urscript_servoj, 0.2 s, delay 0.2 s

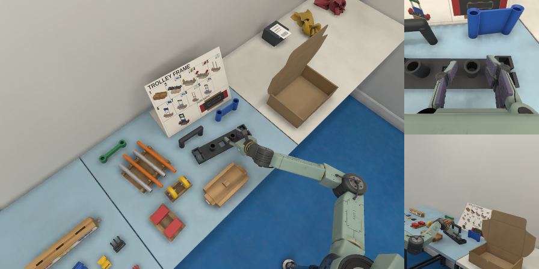R joints 75 76 -89 109 -144 61 55, 856 -203 45, 77 -18 -62, -22 -98 0, 60. Torso joints 602. Base. Camera 574 311 1142, 32 -33 -89, -68 -74 3
servoj([1.3117, 1.3221, -1.5574, 1.9064, -2.5075, 1.0667, 0.9586])
rq_move(128)
set_torso([0.602])
set_base([0.000, 0.000, 0.0000])

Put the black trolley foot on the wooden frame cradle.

servoj([1.3084, 1.3194, -1.5577, 1.8972, -2.5108, 1.0611, 0.9566])
set_base([0.000, 0.000, 0.0001])
